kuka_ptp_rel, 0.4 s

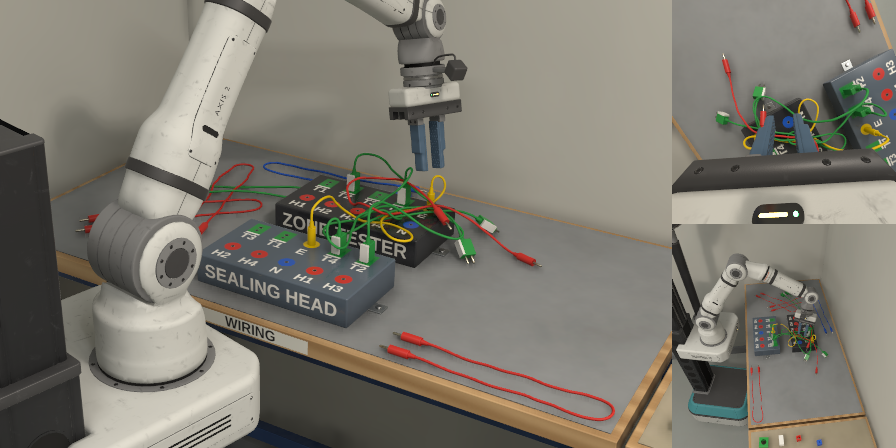R joints -4 28 92 -16 69 -71, 594 -20 166, -11 -26 -96, -98 16 7, 24. Torso joints 481. Base. Camera -632 -1001 805, 65 63 -43, 70 -71 2

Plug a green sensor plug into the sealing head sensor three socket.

PTP_REL {A1 -4.91, A2 8.86, A3 -9.48, A4 -10.71, A5 7.97, A6 13.37}
